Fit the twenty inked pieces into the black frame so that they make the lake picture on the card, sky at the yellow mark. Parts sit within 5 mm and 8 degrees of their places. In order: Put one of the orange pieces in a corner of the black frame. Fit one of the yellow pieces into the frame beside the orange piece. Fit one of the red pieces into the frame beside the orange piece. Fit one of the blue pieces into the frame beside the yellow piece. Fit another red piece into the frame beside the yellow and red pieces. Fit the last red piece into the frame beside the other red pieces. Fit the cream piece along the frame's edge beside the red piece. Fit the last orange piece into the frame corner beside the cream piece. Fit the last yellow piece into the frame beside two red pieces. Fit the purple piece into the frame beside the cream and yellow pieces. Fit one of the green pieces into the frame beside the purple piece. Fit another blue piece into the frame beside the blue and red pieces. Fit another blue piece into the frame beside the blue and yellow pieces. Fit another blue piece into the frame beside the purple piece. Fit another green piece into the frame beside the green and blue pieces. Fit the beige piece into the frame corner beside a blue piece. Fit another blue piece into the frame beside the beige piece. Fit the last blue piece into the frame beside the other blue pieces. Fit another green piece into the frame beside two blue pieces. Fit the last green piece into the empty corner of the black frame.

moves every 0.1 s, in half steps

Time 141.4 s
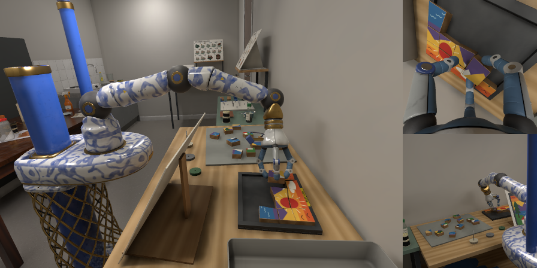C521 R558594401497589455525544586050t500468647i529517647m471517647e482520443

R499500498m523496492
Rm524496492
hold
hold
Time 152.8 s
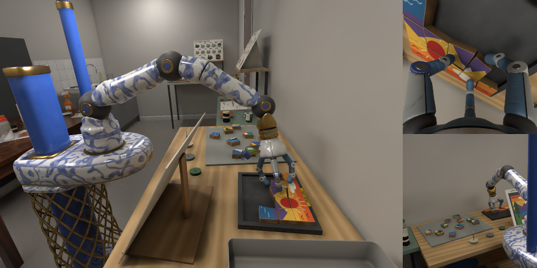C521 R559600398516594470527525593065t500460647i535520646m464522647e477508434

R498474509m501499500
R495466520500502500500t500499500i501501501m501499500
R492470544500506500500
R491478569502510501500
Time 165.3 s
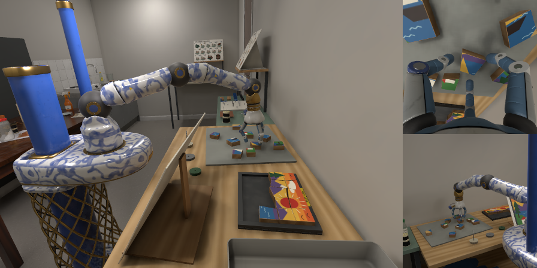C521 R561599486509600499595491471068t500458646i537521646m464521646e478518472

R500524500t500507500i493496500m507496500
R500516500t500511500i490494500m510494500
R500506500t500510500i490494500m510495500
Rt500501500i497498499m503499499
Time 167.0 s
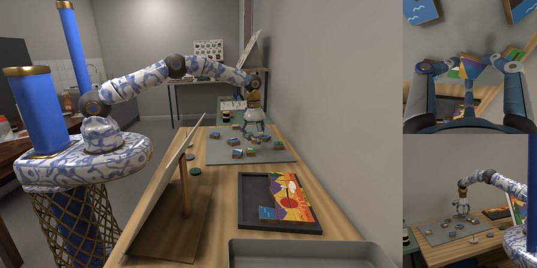C521 R559592475509600499591491460049t500470645i530515646m470514646e476509468

R482484387499546502500
R481488383501550502500
R482490378501552502500
R481494376501552502500e500490463
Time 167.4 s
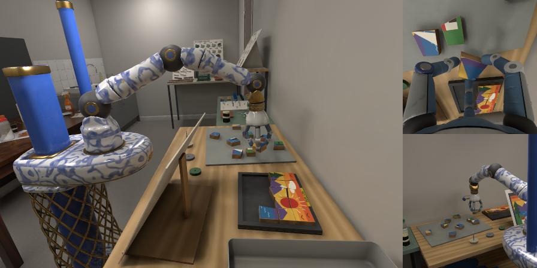C521 R555590449507600497570493429049t500470645i530515646m470514646e474502459

R480496379501552502500
R480496379499552502500
R481498376501552502500
R482502378501550502500
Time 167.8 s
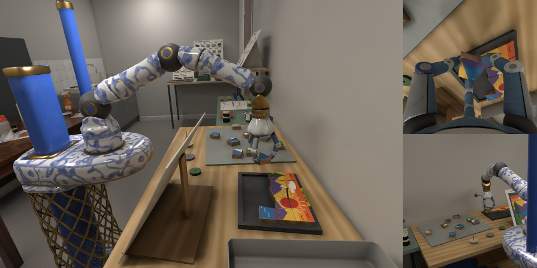C521 R551589422504600496536494407049t500470645i530515646m470514646e475502448

R482504378500550500500
R483506382500552500500
R484508392500552500500
R486512408500552500500
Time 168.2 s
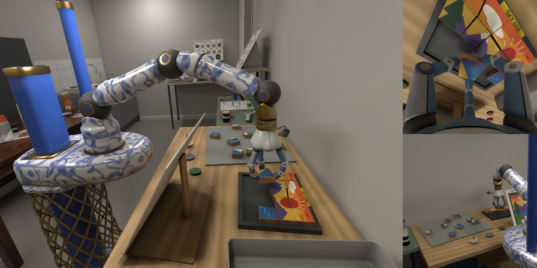C521 R547590396502600495497495400049t500470645i530515646m470514646e477508435

R487512425500548500500
R490514443500538500500
R495514460500526500500
R498514478499514498500
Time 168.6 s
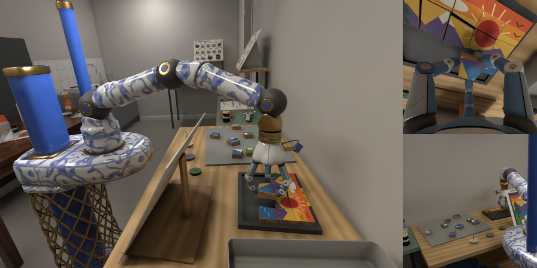C521 R545594382500600496468496405049t500470645i530515646m470514646e478515427

R500510492499506498500
hold
R500500500
hold
hold
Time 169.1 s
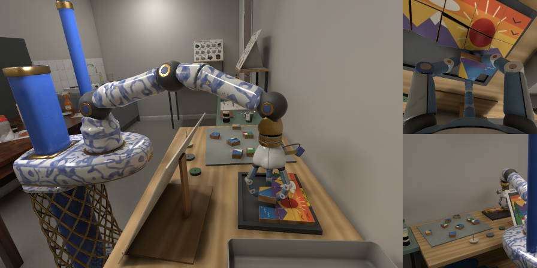C521 R545595381501600496465496406049t500470645i530515646m470514646e478515426

R496506501499500498500
R494514502498498499500
R496516501498498499500
R500518500
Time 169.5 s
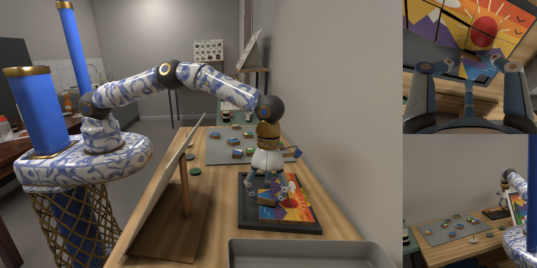C521 R544597381502600495466495406049t500470645i530515646m470514646e478514427

R505514495
R510508491499500498500
R505508496492500486500
R495512504483500476500
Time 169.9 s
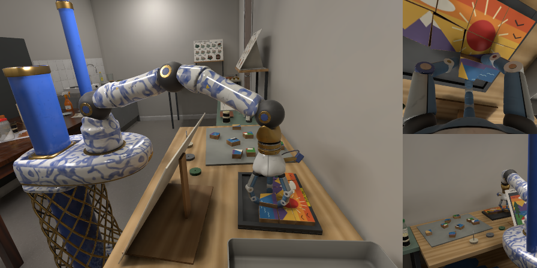C521 R546601380506600492466495406049t500470645i530515646m470515646e478514428

R492508509483498476500
R495506504487498485500
R498504501494500493500t500498500i496500499m505500499
R502500501t500495501i500503500m500503500
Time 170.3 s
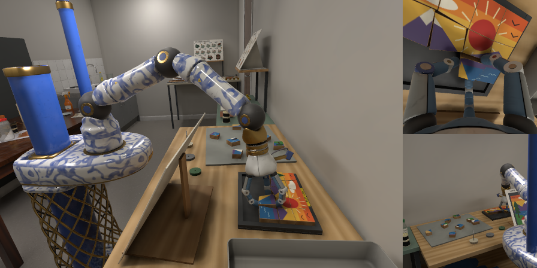C521 R545602380519597483465491407049t500469645i530515646m470515646e476505435

Rt500492502i503505501m497505501
Ri504504501
Ri504503501m498503501
Rt500499500i502501500
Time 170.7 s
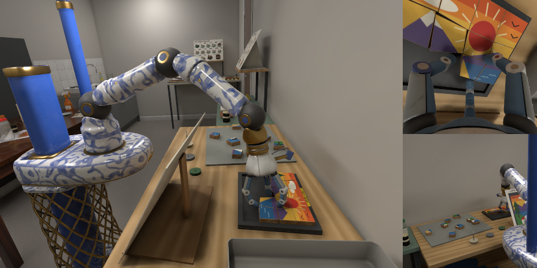C521 R545602381519597483465490407061t500462647i533519647m467519647e476505435

Rm499500500
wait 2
R500494500
R500484500
R498472507
